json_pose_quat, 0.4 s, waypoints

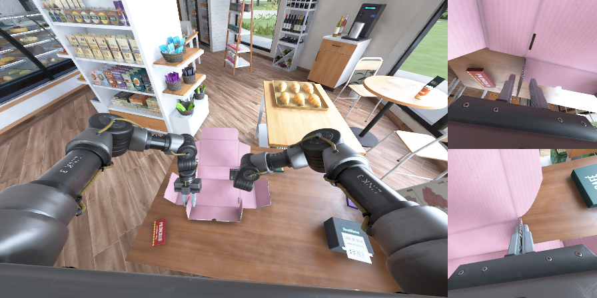R 594 -54 64, 71 1 -70, 1 -100 -1, 2. L 403 179 61, -48 -1 -88, 0 -100 1, 30. Base. Camera 130 4 735, 68 4 -73, 6 -100 0
{"right": {"position": [0.594, -0.054, 0.064], "rotation": [0.006, -0.922, -0.004, -0.386], "gripper": 0.002}, "left": {"position": [0.403, 0.179, 0.061], "rotation": [0.006, 0.969, 0.000, -0.248], "gripper": 0.030}, "base": [0.000, 0.000, 0.000]}

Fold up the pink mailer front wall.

{"right": {"position": [0.594, -0.055, 0.064], "rotation": [0.004, -0.920, -0.005, -0.391], "gripper": 0.000}, "left": {"position": [0.337, 0.179, 0.061], "rotation": [0.091, 0.987, -0.014, -0.129], "gripper": 0.022}}
